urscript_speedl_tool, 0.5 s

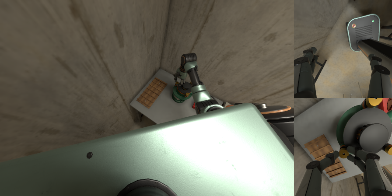R 250 668 468, -1 100 0, 53 0 -85, 18, tips 0 -18 146, 12 18 146, -12 17 147. L -272 813 -108, 0 100 0, 100 0 -4, 126, tips 0 75 146, 12 -74 147, -12 -74 147. Base. Camera 867, 0 90 43, 100 0 0

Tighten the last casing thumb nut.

speedl(in_tool([-0.004, 0.003, -0.002, -0.01, 0.00, -2.00]), a=5) # right
rq_move(202) # right
set_thumb([0.000, -0.008, -0.001]) # right
set_index([0.000, 0.004, 0.000]) # right
set_middle([0.000, 0.008, -0.001]) # right
speedl(in_tool([-0.001, 0.000, 0.000, 0.00, 0.00, 0.00]), a=5) # left
rq_move(0) # left
set_thumb([0.000, 0.000, 0.000]) # left
set_index([0.000, 0.000, 0.000]) # left
set_middle([0.000, 0.000, 0.000]) # left
set_base([0.000, 0.000, 0.000])
